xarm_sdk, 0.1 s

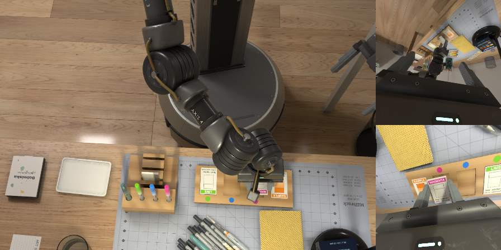R 606 -79 51, 16 7 -99, -24 -97 -11, 43. L 498 127 320, 15 -55 -82, 96 26 0, 110. Camera 887 -320 1221, -39 7 -92, 20 98 -1
right.set_servo_cartesian([605.8, -78.5, 51.4, -173.8, -7.7, -14.5])
right.set_gripper_position(333)
left.set_servo_cartesian([498.0, 126.6, 319.9, 179.8, 34.9, 105.2])
left.set_gripper_position(850)

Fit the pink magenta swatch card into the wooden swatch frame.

right.set_servo_cartesian([605.7, -83.2, 41.3, -176.8, -5.0, -14.7])
right.set_gripper_position(296)
left.set_servo_cartesian([497.5, 126.3, 320.3, 179.9, 34.9, 105.2])
